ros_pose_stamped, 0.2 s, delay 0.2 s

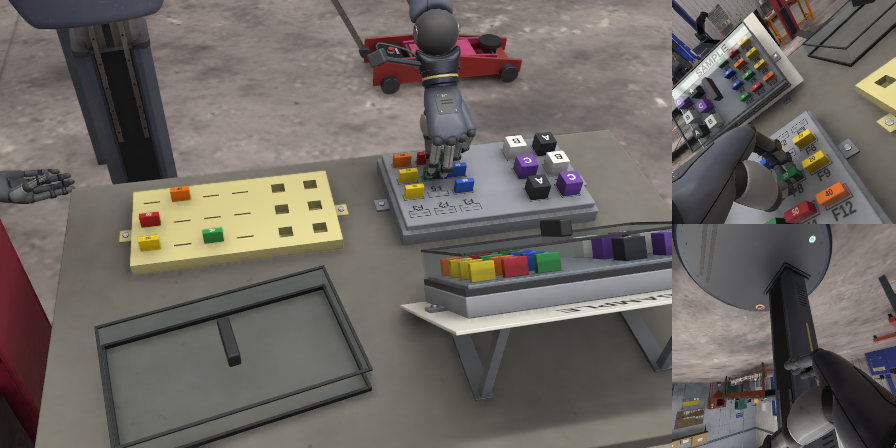R 60 -171 684, 5 98 20, -58 19 -80, 96, tips 15 -12 123, 21 106 124, 4 106 125, -13 107 122, -28 104 102. L 504 497 921, 4 -2 -100, -99 10 -4, 4, tips 15 -37 124, 24 -56 125, 6 -56 124, -10 -42 56, -22 -42 51. Base. Camera 1304 80 1666, -68 21 -70, 29 96 0
right_pose: {position: {x: 0.0598, y: -0.1712, z: 0.6837}, orientation: {x: -0.597, y: 0.209, z: 0.219, w: 0.743}}
right_gripper: {position: 0.0960}
right_thumb: {thumb_x: 0.0150, thumb_y: -0.0120, thumb_z: 0.1231}
right_index: {index_x: 0.0211, index_y: 0.1057, index_z: 0.1242}
right_middle: {middle_x: 0.0040, middle_y: 0.1063, middle_z: 0.1253}
right_ring: {ring_x: -0.0125, ring_y: 0.1067, ring_z: 0.1216}
right_little: {little_x: -0.0282, little_y: 0.1044, little_z: 0.1022}
left_pose: {position: {x: 0.5042, y: 0.4969, z: 0.9211}, orientation: {x: -0.671, y: 0.741, z: -0.022, w: 0.008}}
left_gripper: {position: 0.0044}
left_thumb: {thumb_x: 0.0153, thumb_y: -0.0366, thumb_z: 0.1238}
left_index: {index_x: 0.0241, index_y: -0.0556, index_z: 0.1249}
left_middle: {middle_x: 0.0064, middle_y: -0.0563, middle_z: 0.1243}
left_ring: {ring_x: -0.0104, ring_y: -0.0419, ring_z: 0.0561}
left_little: {little_x: -0.0219, little_y: -0.0417, little_z: 0.0511}
base: {forward: 0.0000, left: 0.0000, turn_left: 0.000}

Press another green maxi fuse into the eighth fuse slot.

right_pose: {position: {x: 0.0598, y: -0.1712, z: 0.6835}, orientation: {x: -0.597, y: 0.209, z: 0.219, w: 0.743}}
left_pose: {position: {x: 0.5024, y: 0.4879, z: 0.9436}, orientation: {x: -0.665, y: 0.747, z: -0.023, w: 0.008}}
left_gripper: {position: 0.0114}
left_thumb: {thumb_x: 0.0152, thumb_y: -0.0329, thumb_z: 0.1240}
left_index: {index_x: 0.0244, index_y: -0.0599, index_z: 0.1252}
left_middle: {middle_x: 0.0063, middle_y: -0.0604, middle_z: 0.1248}
left_ring: {ring_x: -0.0104, ring_y: -0.0411, ring_z: 0.0561}
left_little: {little_x: -0.0215, little_y: -0.0417, little_z: 0.0510}
base: {forward: -0.0001, left: 0.0000, turn_left: 0.001}
